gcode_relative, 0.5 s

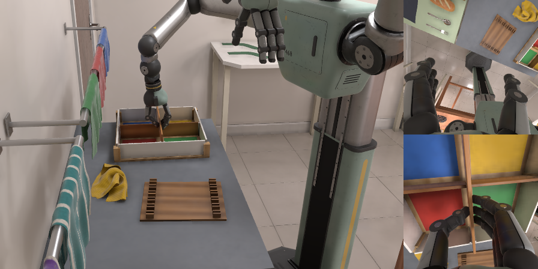R 429 -431 92, -13 3 -99, -94 30 13, 0, tips 0 -9 143, 23 9 146, 0 8 145, -23 8 146. L 444 195 552, 0 0 -100, 0 -100 0, 126, tips 0 76 145, 23 -74 147, 0 -74 147, -23 -74 147. Base. Camera 993 1001 800, -42 -79 -44, -89 45 3

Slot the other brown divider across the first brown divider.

T1 G91 G1 X-0.2 Y0.2 Z-10.2
